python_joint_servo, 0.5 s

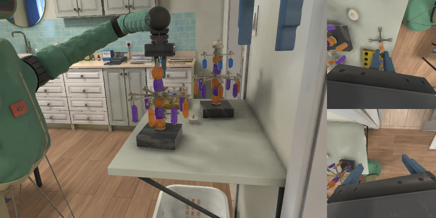R joints -24 133 33 93 128 -89 24, 731 -447 325, 0 0 -100, 0 -100 0, 110. L joints 118 46 -99 120 -68 91 -36, 624 140 172, 0 1 -100, -95 31 0, 12. Torso joints 475. Base. Camera 552 -799 345, 8 94 -32, 99 -9 -4
right.servo_j([-0.415, 2.319, 0.574, 1.628, 2.242, -1.555, 0.423])
right.gripper.move(0.110)
left.servo_j([2.054, 0.799, -1.725, 2.086, -1.195, 1.584, -0.625])
left.gripper.move(0.012)
torso.move(0.475)
base.move(0.000, 0.000, 0.000)

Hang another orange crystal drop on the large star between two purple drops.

left.servo_j([2.091, 0.630, -1.686, 2.168, -1.121, 1.511, -0.410])
left.gripper.move(0.010)
